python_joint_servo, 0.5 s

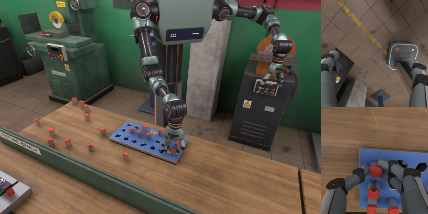R joints 27 -1 65 -3 -92 128, 557 -230 48, -1 -2 -100, -61 -79 2, 13, tips 0 -15 145, 12 14 146, -12 14 146. L joints -24 85 112 -104 70 -66, 369 466 189, 0 0 -100, 0 -100 0, 126, tips 0 75 145, 12 -74 147, -12 -74 147. Torso joints 909. Base. Camera 1202 -515 730, -80 28 -53, 32 95 0
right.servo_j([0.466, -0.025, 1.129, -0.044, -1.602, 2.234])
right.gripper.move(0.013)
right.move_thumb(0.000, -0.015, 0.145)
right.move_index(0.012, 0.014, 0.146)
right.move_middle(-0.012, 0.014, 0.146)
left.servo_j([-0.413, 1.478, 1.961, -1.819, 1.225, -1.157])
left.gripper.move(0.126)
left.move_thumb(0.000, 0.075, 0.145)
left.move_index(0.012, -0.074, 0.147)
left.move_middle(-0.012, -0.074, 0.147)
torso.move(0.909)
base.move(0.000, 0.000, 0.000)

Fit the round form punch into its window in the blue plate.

right.servo_j([0.464, -0.026, 1.129, -0.045, -1.599, 2.235])
right.gripper.move(0.016)
right.move_thumb(0.000, -0.017, 0.145)
right.move_index(0.012, 0.017, 0.146)
right.move_middle(-0.012, 0.016, 0.146)
left.servo_j([-0.411, 1.475, 1.961, -1.820, 1.228, -1.158])
